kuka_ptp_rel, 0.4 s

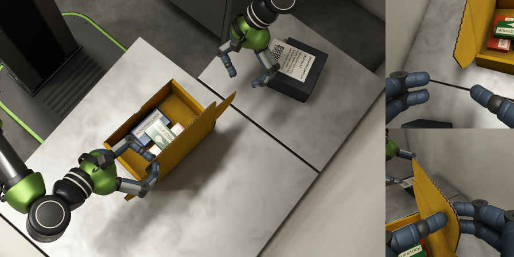R joints 10 12 73 69 -105 -6, 593 -92 1044, 55 78 -31, 84 -53 15, 5, tips 0 -11 130, 12 11 131, -12 12 131. L joints 11 20 66 31 -108 -15, 604 184 959, 41 -54 -73, -91 -21 -36, 45, tips 0 32 129, 12 -31 131, -12 -31 131. Torso joints 808. Base. Camera 764 -189 2030, -16 19 -97, 76 65 1

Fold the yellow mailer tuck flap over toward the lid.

R: GRIP(0.0)
R: SET_thumb({thumb_x 0.0, thumb_y 8.5, thumb_z -6.1})
R: SET_index({index_x 0.0, index_y -6.4, index_z -4.0})
R: SET_middle({middle_x 0.0, middle_y -6.5, middle_z -4.1})
L: GRIP(46.1)
